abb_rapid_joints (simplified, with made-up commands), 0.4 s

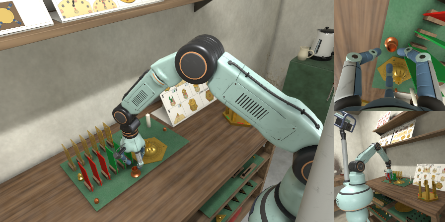R joints -19 47 86 -3 43 35, 535 188 880, -1 -1 -100, 97 -23 0, 43, tips 0 -29 147, 25 15 146, -25 15 146. Torso joints 312. Base. Camera -53 526 1587, 61 -55 -57, -69 -72 -5
MoveAbsJ [-19.2,47.3,85.6,-3.1,43.0,34.9], v10, fine, tool0;
g_MoveTo 42.8;
Set_thumb [0.0,-29.4,146.7];
Set_index [25.4,14.7,146.5];
Set_middle [-25.4,14.7,146.5];
Set_torso [312.3];
Set_base [0.0,0.0,0.0];

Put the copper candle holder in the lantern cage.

MoveAbsJ [-19.5,49.8,82.7,-2.4,43.0,36.4], v50, fine, tool0;
g_MoveTo 42.9;
Set_index [25.7,14.8,146.6];
Set_middle [-25.7,14.9,146.6];
Set_base [-0.3,0.2,0.0];
